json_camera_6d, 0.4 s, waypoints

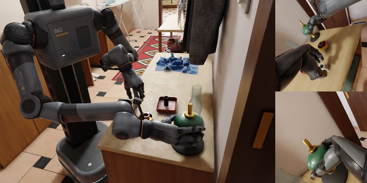R 171 113 663, 79 -13 60, 60 35 -72, 96, tips 17 -9 123, 29 103 124, 6 105 125, -17 99 121. L -17 34 906, 8 85 52, -64 -35 68, 36, tips 17 -20 124, 26 -72 125, 6 -72 125, -13 -40 66. Base. Camera 549, -8 -85 -52
{"right": {"position": [0.171, 0.113, 0.663], "rotation": [0.120, -0.928, -0.352, 0.602, 0.350, -0.717], "gripper": 0.096, "thumb": [0.017, -0.009, 0.123], "index": [0.029, 0.103, 0.124], "middle": [0.006, 0.105, 0.125], "ring": [-0.017, 0.099, 0.121]}, "left": {"position": [-0.017, 0.034, 0.906], "rotation": [-0.763, 0.388, -0.518, -0.642, -0.352, 0.681], "gripper": 0.036, "thumb": [0.017, -0.020, 0.124], "index": [0.026, -0.072, 0.125], "middle": [0.006, -0.072, 0.125], "ring": [-0.013, -0.040, 0.066]}, "base": [0.000, 0.000, 0.000]}

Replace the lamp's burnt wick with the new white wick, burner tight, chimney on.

{"right": {"position": [0.172, 0.115, 0.664], "rotation": [0.128, -0.924, -0.360, 0.609, 0.360, -0.707], "gripper": 0.082, "thumb": [0.020, 0.016, 0.127], "index": [0.033, 0.090, 0.127], "middle": [0.002, 0.092, 0.125], "ring": [-0.017, 0.099, 0.121]}, "left": {"position": [-0.014, 0.042, 0.911], "rotation": [-0.763, 0.386, -0.519, -0.641, -0.352, 0.682], "gripper": 0.020, "thumb": [0.017, -0.027, 0.124], "index": [0.024, -0.063, 0.125], "middle": [0.006, -0.062, 0.125], "ring": [-0.013, -0.041, 0.066]}, "base": [0.000, 0.000, -0.001]}
